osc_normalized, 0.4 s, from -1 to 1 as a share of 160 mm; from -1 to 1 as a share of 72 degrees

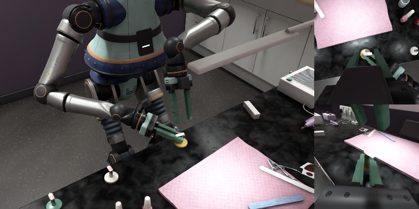R 514 -102 68, 74 62 -26, 64 -77 0, 10. L 515 -99 156, 46 -13 -88, -11 -99 10, 39. Camera 1106 -625 793, -65 47 -60, 57 82 1

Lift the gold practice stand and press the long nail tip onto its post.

[0.002, -0.002, -0.170, 0.000, 0.000, 0.000, 0.80, -0.040, 0.195, 0.268, 0.000, 0.000, 0.000, 0.02]
